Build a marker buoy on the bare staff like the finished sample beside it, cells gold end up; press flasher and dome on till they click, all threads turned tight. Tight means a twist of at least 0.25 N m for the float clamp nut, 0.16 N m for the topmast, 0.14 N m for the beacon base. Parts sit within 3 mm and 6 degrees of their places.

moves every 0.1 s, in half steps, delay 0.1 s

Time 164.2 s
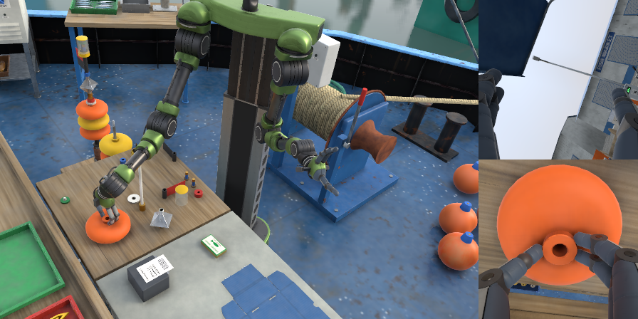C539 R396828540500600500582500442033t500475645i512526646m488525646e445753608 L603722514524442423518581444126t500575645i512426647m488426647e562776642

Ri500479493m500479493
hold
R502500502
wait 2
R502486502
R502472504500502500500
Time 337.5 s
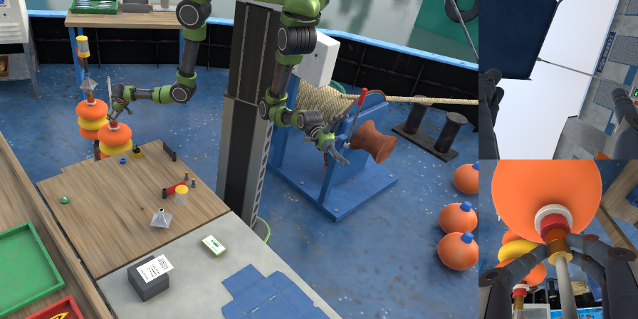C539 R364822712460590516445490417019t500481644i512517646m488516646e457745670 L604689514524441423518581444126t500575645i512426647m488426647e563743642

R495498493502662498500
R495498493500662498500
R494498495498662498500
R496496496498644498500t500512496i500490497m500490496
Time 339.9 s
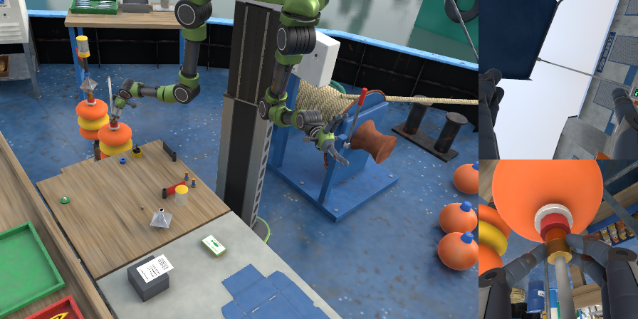C539 R364822712461590483522491403019t500480644i512517645m488515646e465745669 L603689514524441423518581444126t500575645i512426647m488426647e563743642

Rt500513496i500488497m500489496
Rt500515495i500486496m500487495
Rt500518493i500485495m500485494
Rt500519492i500484494m500484493
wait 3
R502498502
hold
hold
R502500498500534500500
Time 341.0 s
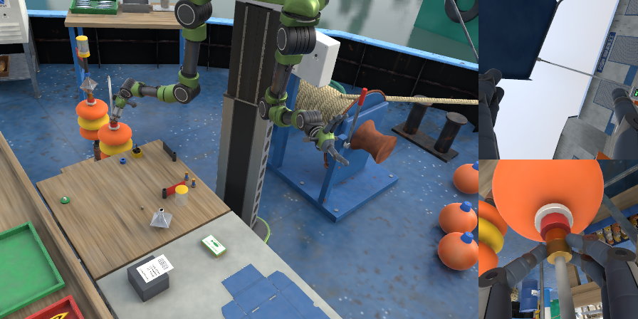C539 R364822712461590482525491404018t500480644i512517646m488515646e465745669 L603689514524441423518581444126t500575645i512426647m488426647e563743642

R502500496500568500500
R503498494500600500500t500513495i500489496m500489496
R503498494502618500500i500488496m500488496
R500498496502630500500t500515494i500487495m500486495
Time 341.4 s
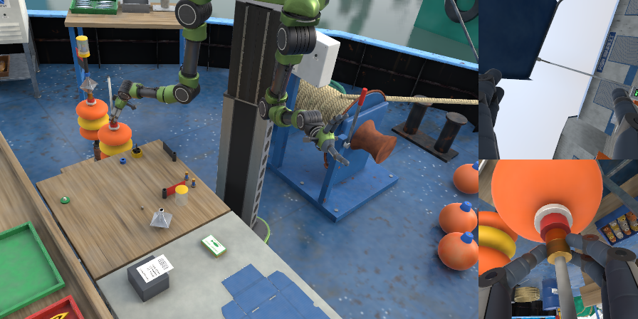C539 R364822712457590494492490401019t500480644i512517646m488515646e463745669 L603689514524441423518581444126t500575645i512426647m488426647e563743642

R498498496502636500500t500518493i500485495m500485494
R498498496502638500500t500519492i500484494m500484493
R498498496502638500500
R496498496500638500500
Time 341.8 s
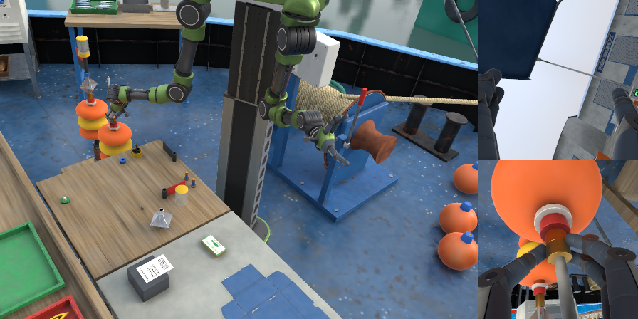C539 R364822712464590524430490430018t500480644i512517646m488515646e450743671 L603689514524442423518581444126t500575645i512426647m488426647e563743642

R496498496500638498500t500518493i500485495m500485494
R498498496498612498500t500509497i500493498m500493497
R500496498498574498500t500499500i500500501m500501500
Rt500498500i500502500m500502500
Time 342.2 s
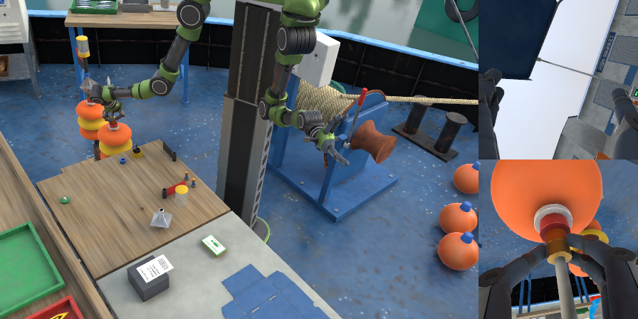C539 R364822711487590542401491489019t500480644i512517646m488515646e431737673 L603689514524441423518581444126t500575645i512426647m488426647e563743642

Rt500498500i500502500m500502500
hold
Ri500501500
R502500500500476500500
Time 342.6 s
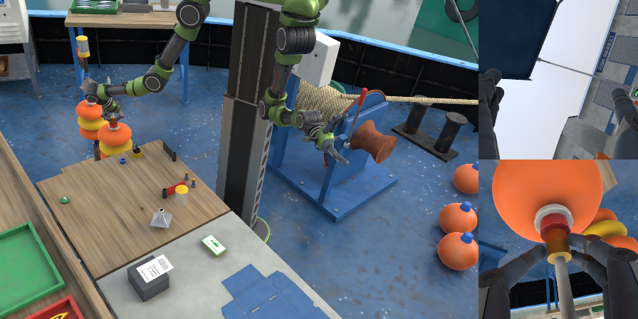C539 R364822711491590542400491499024t500477644i512519646m488518646e430736674 L603689514524441423518581444126t500575645i512426647m488426647e563743641

R504500502500438500500t500502500
R506500505500400500500
R507498507502378500500t500503500
R509496507502370500500
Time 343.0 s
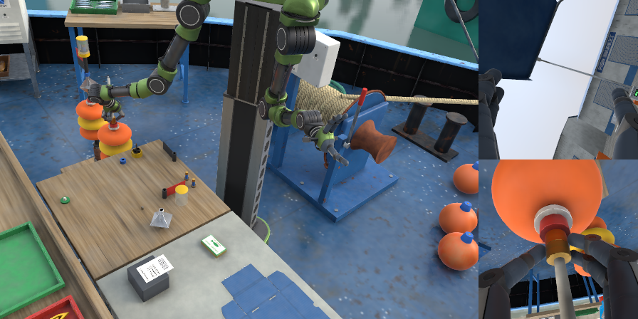C539 R364822711479591537406491468024t500478644i512519646m488518646e441741672 L603689514524441423518581444126t500575645i512426647m488426647e563743642

R509496507502366500500t500503499
R507496507502366500500t500503499
R507496509504366500500t500500501i500501500
R505496508504390502500t500497501m500496500
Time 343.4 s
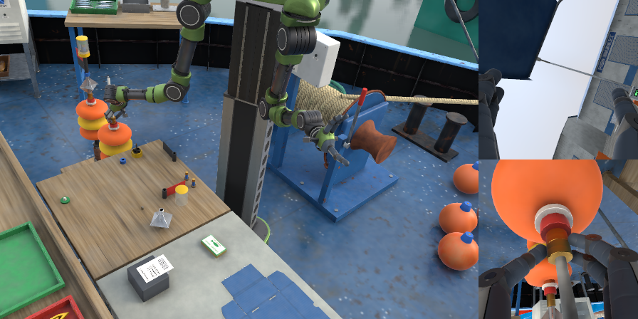C539 R364822712461591517441490420023t500479644i512520646m488518646e455744670 L603689514524442423518581444126t500575645i512426647m488426647e563743642

R505496507504428502500t500502500i500496499m500497499
Rt500512496i500489497m500490497
Rt500521491i500483494m500485493
Ri500483494m500485494
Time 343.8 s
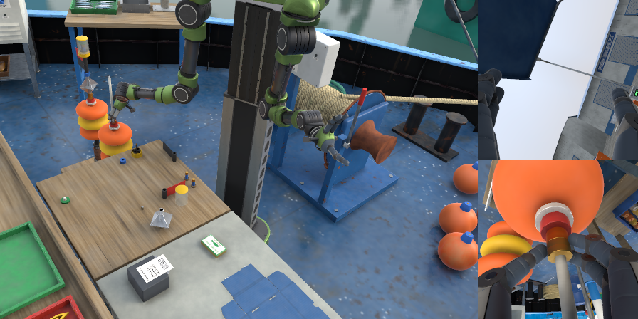C539 R364822712457590498485491402019t500481644i512519646m488515646e464745669 L603689514524441423518581444126t500575645i512426647m488426647e563743642

Rt500519492i500482494m500484494
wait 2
Ri500482493
R502498500500506500500t500524489i500477491m500480491
R502498500500512500500t500526487i500476490m500479490
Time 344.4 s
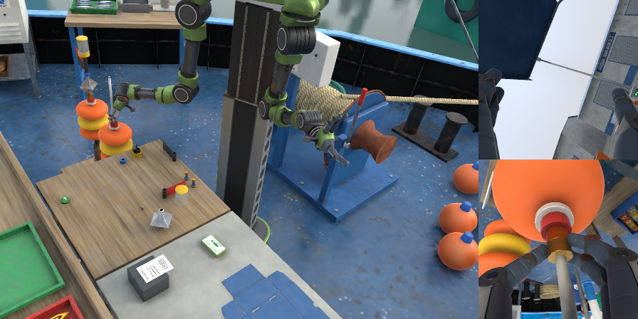C539 R364822712457590498486491401018t500482644i512519646m488514646e464745669 L603689514524441423518581444126t500575645i512426647m488426647e563743642

R502498498500520500500
R504498498500526500500i500476490
R502498498500532500500
R502498498500536500500
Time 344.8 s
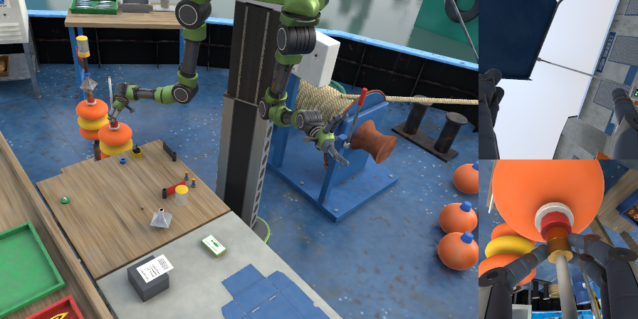C539 R364822712457590502476491403017t500482643i512518646m488514646e463745669 L603689514524441423518581444126t500575645i512426647m488426647e563743642

R502498498500538500500
R502498498500540500500
R502498498500540500500
R502498498500540500500
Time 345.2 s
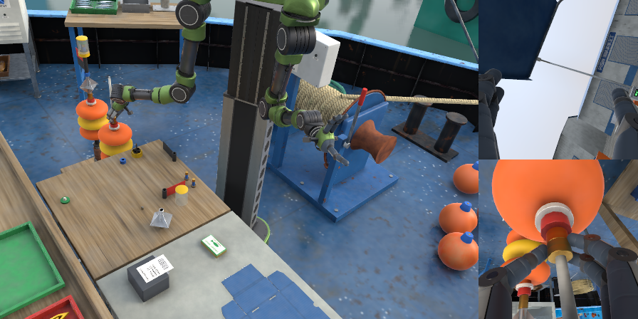C539 R364822712459590512454491411017t500482643i512518646m488514646e459745670 L603689514524441423518581444126t500575645i512426647m488426647e563743642

R502498498500538500500
R502498498500538500500
R502498498500538500500
R500498498500540500500
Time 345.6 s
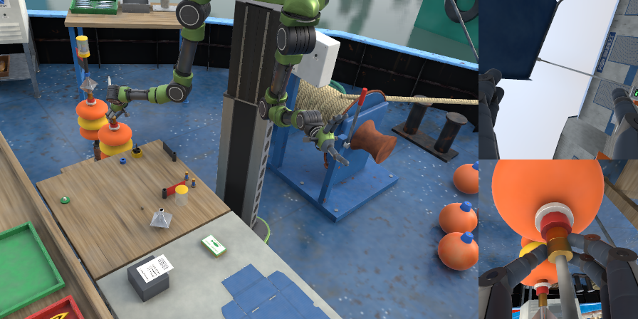C539 R364822712461590519440491421017t500482643i512519646m488514646e456745670 L603689514524441423518581444126t500575645i512426647m488426647e563743642

R502498498500540500500
R500498498500540500500
R500498498500540500500
R500498498500540500500
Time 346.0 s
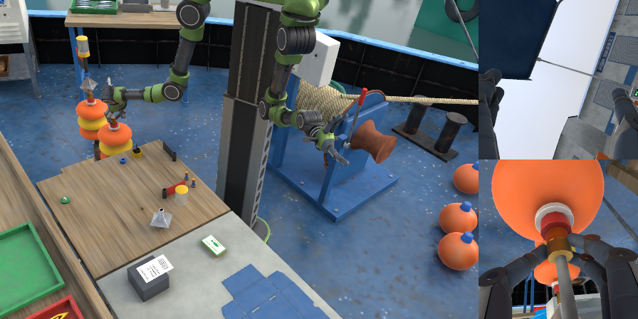C539 R364822712466590527424491435017t500482643i512519646m488514646e451744670 L603689514524441423518581444126t500575645i512426647m488426647e563743642

R500498498500540500500
R500498498500540500500
R500498498500538500500
R500498498500538500500
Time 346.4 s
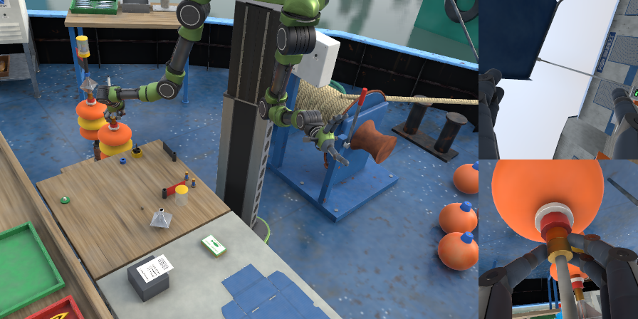C539 R364822712473590533412491453017t500482643i512518646m488514646e445742671 L603689514524441423518581444126t500575645i512426647m488426647e563743642

R500498498500540500500
R500498498500538500500
R500498498500532500500
R500498498500526500500
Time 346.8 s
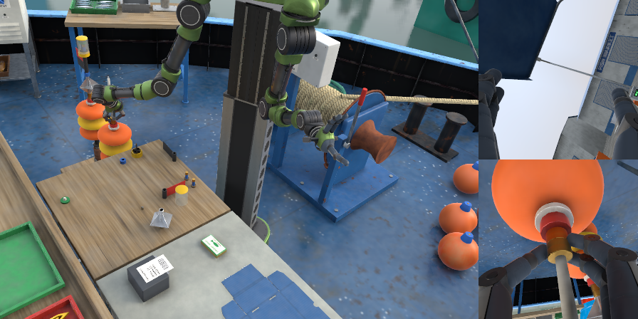C539 R364822712481590539404491473017t500482643i512518646m488514646e437740672 L603689514524441423518581444126t500575645i512426647m488426647e563743642

R502498498500520500500
R502498498500516500500
R502498500500500500500
hold
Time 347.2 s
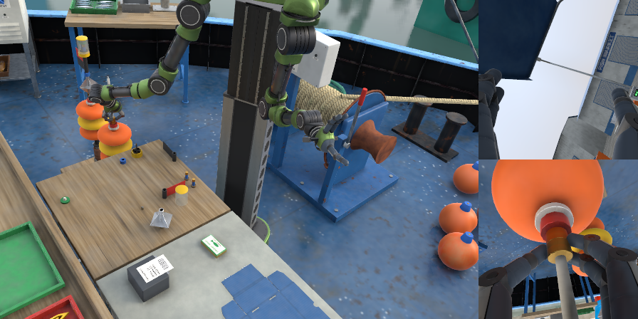C539 R364822712484590540402491480017t500482643i512518646m488514646e435739673 L603689514524441423518581444126t500575645i512426647m488426647e563743642

hold
hold
hold
R502498500500510500500
R502498498500518500500
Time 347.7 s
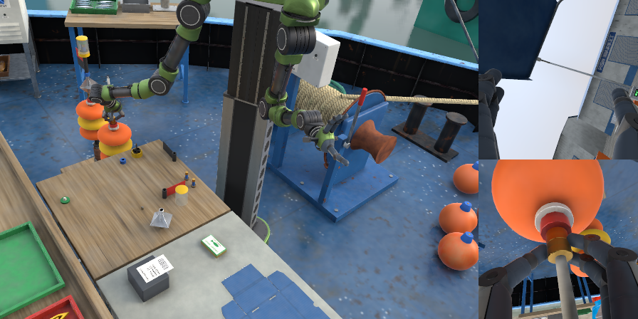C539 R364822712483590540403491478017t500482643i512518646m488514646e436739673 L603689514524441423518581444126t500575645i512426647m488426647e563743642

R500498498500526500500
R500498498500528500500
R500498498500530500500
R502498500500528500500
